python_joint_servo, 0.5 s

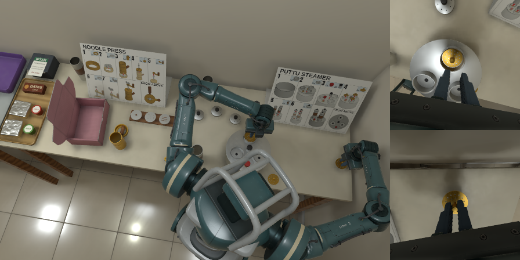R joints 95 41 -117 66 -76 70 -106, 569 -329 60, 0 1 -100, -79 -61 -1, 11. L joints 108 30 -103 110 -76 81 -72, 399 78 186, 0 -1 -100, 51 -86 0, 21. Torso joints 394. Base. Camera -135 27 1395, 31 22 -93, 57 -82 0
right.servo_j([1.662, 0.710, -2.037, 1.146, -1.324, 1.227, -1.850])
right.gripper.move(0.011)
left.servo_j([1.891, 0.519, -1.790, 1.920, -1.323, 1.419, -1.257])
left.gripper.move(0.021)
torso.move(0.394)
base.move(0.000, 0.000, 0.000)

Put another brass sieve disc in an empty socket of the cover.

right.servo_j([1.722, 0.732, -1.996, 1.171, -1.328, 1.316, -2.223])
right.gripper.move(0.000)
left.servo_j([1.902, 0.194, -1.795, 1.835, -1.276, 1.338, -0.648])
left.gripper.move(0.030)
